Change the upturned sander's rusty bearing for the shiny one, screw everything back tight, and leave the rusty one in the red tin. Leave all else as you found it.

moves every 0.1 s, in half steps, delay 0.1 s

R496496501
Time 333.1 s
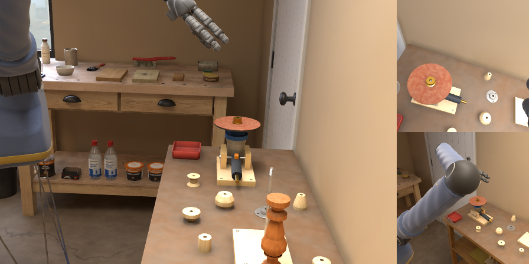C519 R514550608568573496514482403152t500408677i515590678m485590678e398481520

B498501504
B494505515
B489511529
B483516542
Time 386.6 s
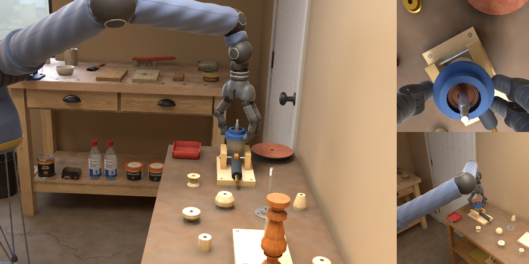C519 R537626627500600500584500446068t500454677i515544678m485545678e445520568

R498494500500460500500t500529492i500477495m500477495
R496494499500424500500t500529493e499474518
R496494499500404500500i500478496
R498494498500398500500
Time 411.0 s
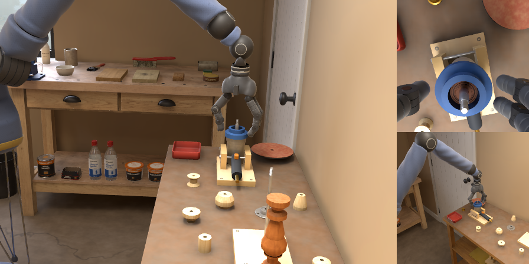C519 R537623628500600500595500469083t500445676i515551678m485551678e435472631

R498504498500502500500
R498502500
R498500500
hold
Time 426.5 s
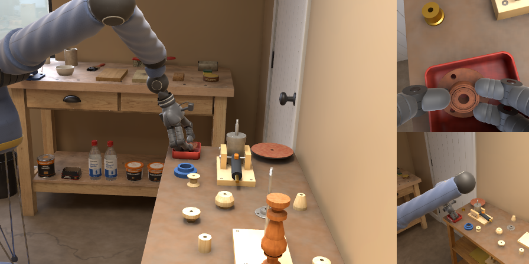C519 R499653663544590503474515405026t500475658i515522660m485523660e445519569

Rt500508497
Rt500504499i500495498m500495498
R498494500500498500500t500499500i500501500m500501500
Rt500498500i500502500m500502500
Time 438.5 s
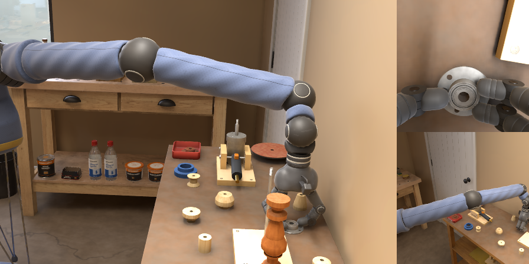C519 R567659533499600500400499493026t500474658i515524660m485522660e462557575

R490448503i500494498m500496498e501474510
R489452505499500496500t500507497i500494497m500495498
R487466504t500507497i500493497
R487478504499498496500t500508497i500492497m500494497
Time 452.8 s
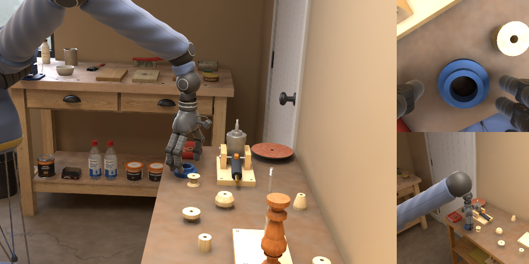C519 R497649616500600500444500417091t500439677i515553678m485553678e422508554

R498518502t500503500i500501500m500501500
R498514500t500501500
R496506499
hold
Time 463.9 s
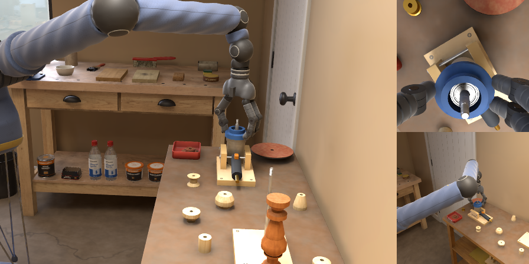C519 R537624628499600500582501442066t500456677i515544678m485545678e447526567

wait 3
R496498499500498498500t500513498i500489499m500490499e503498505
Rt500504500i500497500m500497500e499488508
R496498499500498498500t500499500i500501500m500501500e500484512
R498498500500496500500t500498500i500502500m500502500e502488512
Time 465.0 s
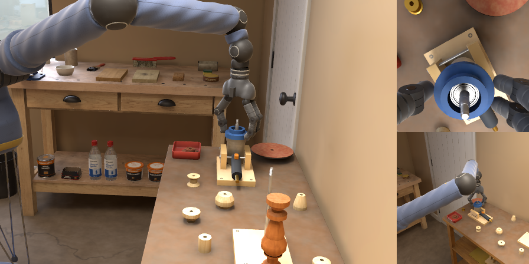C519 R537625628500600500584500446074t500452677i515548678m485548678e446522568

R496494497500404498500i500501500
R496496499500400498500
R498496498498400500500e499468524
R498498498498400500500
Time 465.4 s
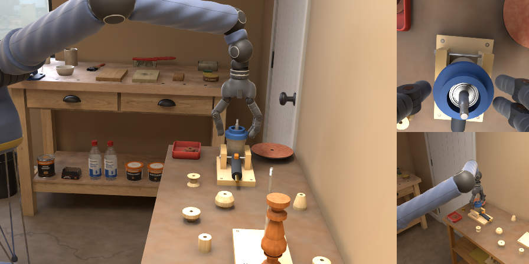C519 R537625627500600500600500509079t500448677i515550678m485550678e444517570

R498496498500400500500
R496496497500398500500e496466528
R498494498500396500500
R496496499500396500500
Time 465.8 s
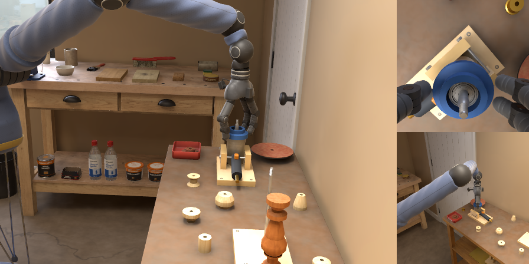C519 R537625627500600500567500575079t500448677i515550678m485550678e442508575

R498498500500396498500
R498496500500396498500e497464538
R498496500500396500500
R496496499500394500500
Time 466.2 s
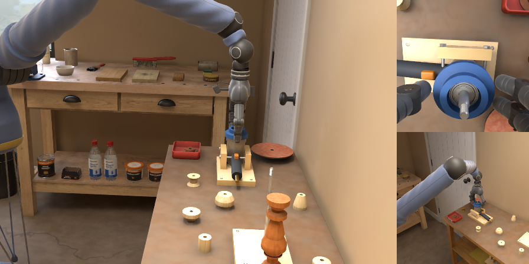C519 R537625627500600500495500600079t500448677i515550678m485550678e440499582

R498496500500392498500
R498496500500390498500e497466548
R496496499500390500500
R498496502500390500500
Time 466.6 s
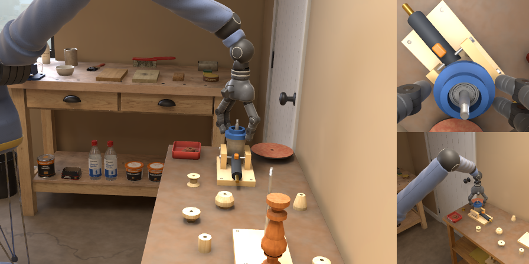C519 R538625627500600500432500573079t500448677i515550678m485550678e438490592

R498496502500392498500
R496496499500392498500
R496496499500390498500
R496496499500390498500e505480563
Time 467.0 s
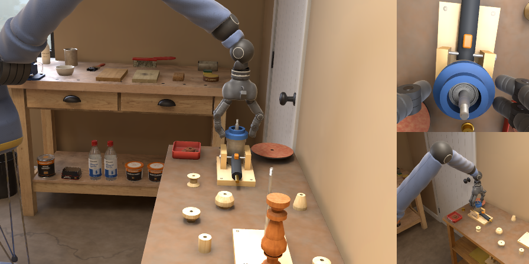C519 R538625627500600500400500500079t500448677i515550678m485550678e437483604

R496496499500390500500
R496496501500392500500
R496496499500392498500
R494496499500390498500
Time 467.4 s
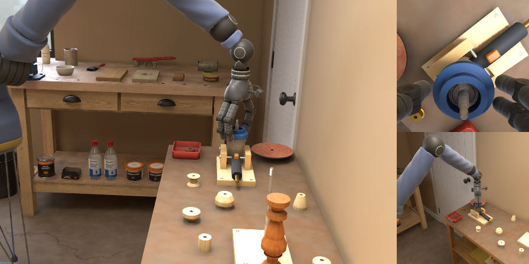C519 R538625627499600500440499420079t500448677i515550678m485550678e436477618

R496496499500392500500
R496496499500398500500
R496496499500402500500e515506538
R496496499500404500500e512508514
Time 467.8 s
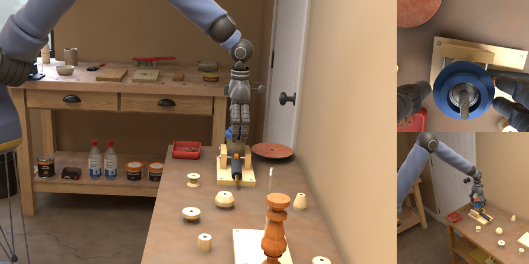C519 R537626627500600499515500401079t500448677i515550678m485550678e436474631

R496498497502406500500e512510498
R496498497502406500500e511512493
R498496500500406498500e511510495
R498496502500416498500e510510497
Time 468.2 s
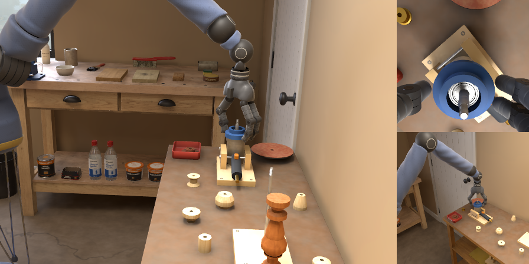C519 R537626627500600500570500429079t500448677i515550678m485550678e436474633

R496496499500452500500
hold
R498496500
hold
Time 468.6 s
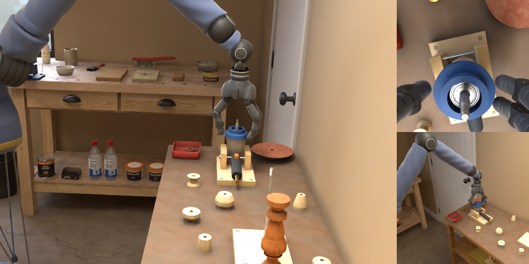C519 R537626627500600500595500469079t500448677i515550678m485550678e436474634

Rt500505500i500495500m500495500
hold
Rt500505500i500495500m500495500
R498496500500502500500t500505500i500495500m500495500
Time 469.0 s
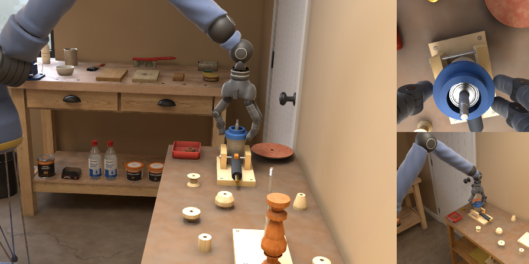C519 R537626627500600500595500469073t500452677i515547678m485547678e436474634

Rt500500499i500500501m500495500e511510491
R496496499500502500500t500501500i500499500m500499500
R496496499500516498500t500508498i500494499m500495499
R496496499500556500500t500516497i500488498m500490498
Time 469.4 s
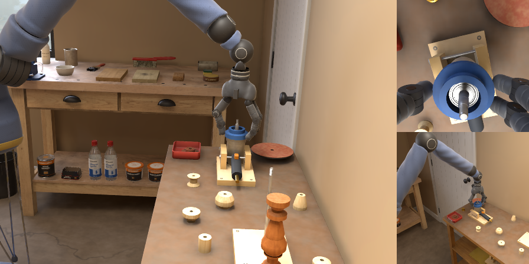C519 R537626627500600500594500467071t500452677i515546678m485545678e436474633

R498496500500592500500t500520497i500485498m500486498
R498496500500608500500t500519497
R498496500500610500500t500520497i500485498m500486498
R498496500500610500500
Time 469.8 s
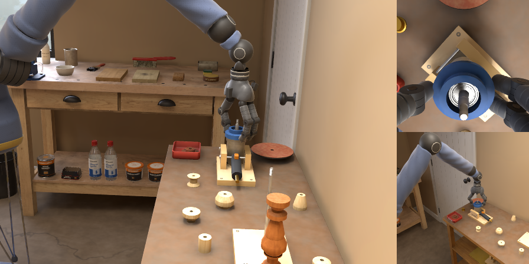C519 R537626627500600500553500415067t500454676i515544678m485544678e436475623

R498496500500610500500
R500498500500610500500
R500496500500610500500
R498496500500610500500
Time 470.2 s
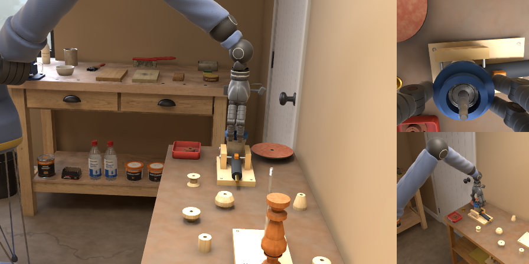C519 R537626627500600500474500403067t500454677i515544678m485543678e436480609

R500498498500608500500
R500498498500608500500
R498496498500610500500
R498498498500610500500
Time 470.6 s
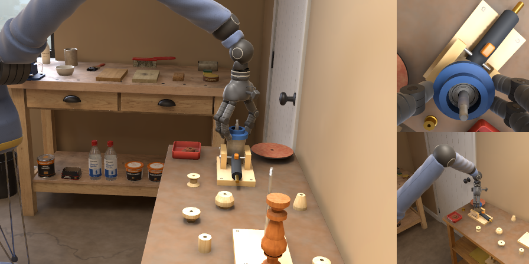C519 R538626627500600500412500453067t500454677i515544678m485544678e438487597

R498498498500608500500
R498498498500606500500
R498498498500606500500
R498498498500606500500
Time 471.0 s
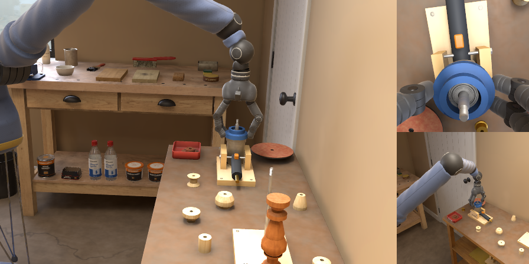C519 R538626627500600500405500531067t500455677i515545678m485544678e440496586

R496498497500604500500
R496498497500604500500
R496498499500604500500e515546476
R496498499500602500500
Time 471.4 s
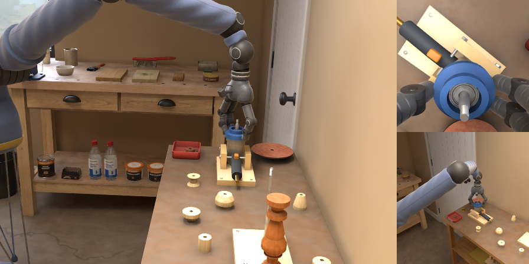C519 R538626627500600500446500584067t500455677i515545678m485544678e442506577

R496498499500600500500
R496498499500600500500
R496498499500600500500
R496498499502600500500e514540486
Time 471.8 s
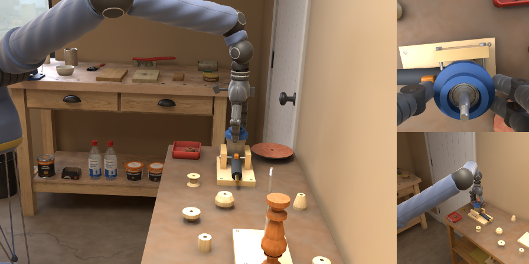C519 R537626627500600500528500596067t500455677i515545678m485544678e444514572

R496498499502600500500
R498498502500596500500
R498498502500592500500
R498498502500590498500e510522497
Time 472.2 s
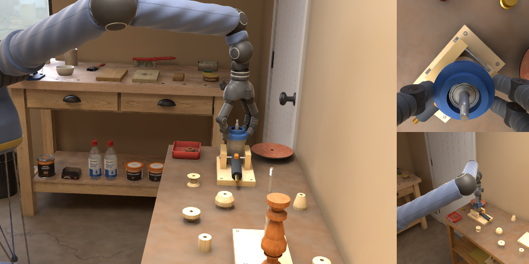C519 R537626627499600500585501553067t500455677i515545678m485544678e446522568

R498496502500588498500e503498505
R498496502502588500500
R498496502502590500500e509524495
R498496500502594498500
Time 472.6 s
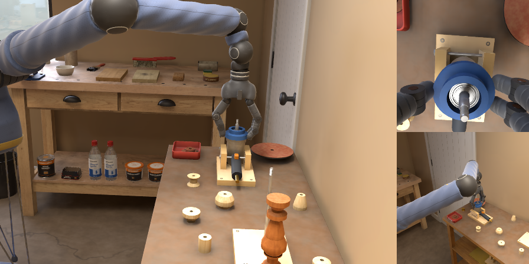C519 R537626627499600500599501489067t500455677i515545678m485544678e446524567

R498496502500588498500
R498496500500554500500
hold
hold
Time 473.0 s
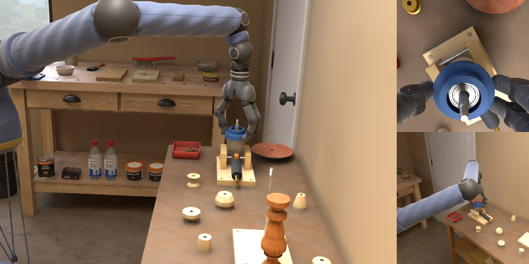C519 R537626627499600500582501443067t500455677i515545678m485544678e447529565

Rt500518497e503498506
Rt500509499i500493499m500493499e501490508
R498496500500498498500t500499500i500501500m500501500e501484510
R498496500500496498500t500498500i500502500m500502500e500480512
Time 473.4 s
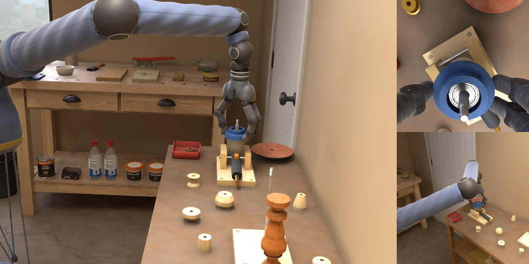C519 R537626627499600500582501443068t500454677i515545678m485544678e447528566

Rt500498500i500503500m500503500e500484512
Rt500497500i500504500m500504500
R498496500500490500500t500496500i500504500m500504500e508516499
R498496500500456500500
